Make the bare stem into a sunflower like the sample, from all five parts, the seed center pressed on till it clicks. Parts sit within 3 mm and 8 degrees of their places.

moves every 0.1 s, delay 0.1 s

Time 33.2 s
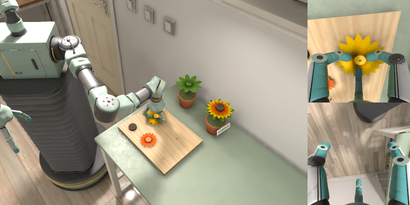C548 R366689377500600500600500504142t500418647i571541647m429541647e299649387 L504758450500600500538500592036t500526632i523487632m478487632e454684404

Lt500497501i496502501m503502501
Lt500502500i496502501m503502501
Li496502501m504502501
Li496502501m504502501
Li496502500m504502500
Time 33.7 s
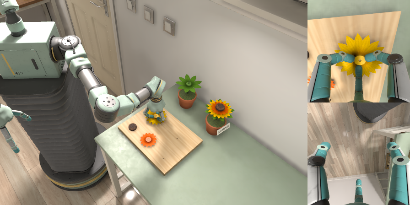C548 R366689377500600500600500504142t500418647i571541647m429541647e299649387 L504758450500600500538500592025t500524632i516491632m483491632e454684405

Li496502500m504502500
Li501500500m504502500
Lt500497500i498501499m502501499
Lt500494498i495503497m505502497
Li493503496m505503496
L499496501t500494498i492504496m506504496
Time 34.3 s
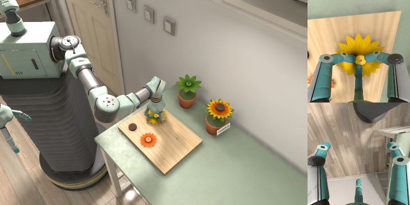C548 R366689377500600500600500504142t500418647i571541647m429541647e299649387 L504758450500600500538500592021t500523632i515492632m487492632e454684404

L499491501i492505495m507504495
L500482501t500494497i491505495m508505495
L501472500t500493497i491506494m509505494
L504461497t500493496i490506493
L507453495t500492496i489507492m510506493
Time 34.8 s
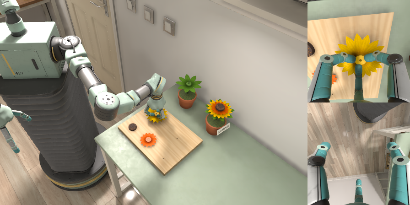C548 R366689377500600500600500504142t500418647i571541647m429541647e299649387 L504752450500600500538500592020t500523633i514492633m487492632e454680404

L511446493e503458498
L514442492t500491495i488508491m512507491e502454501
L518441492
L522443495t500490495i487508490m513507491
L531447501t500489494i486509489m514508490
